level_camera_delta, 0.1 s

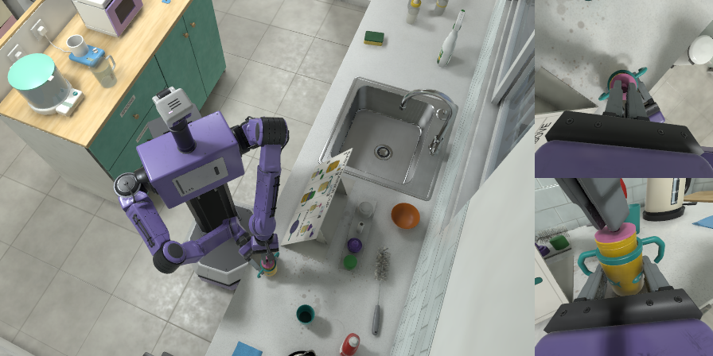R -105 1695 478, 68 21 -70, -72 0 -70, 60. L -103 1612 478, 2 95 -32, -100 -1 -10, 12. Base. Camera 1735, -6 89 45, 100 6 0

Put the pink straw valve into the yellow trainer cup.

R500500500500500500490 L500501500500500500540 B500500500
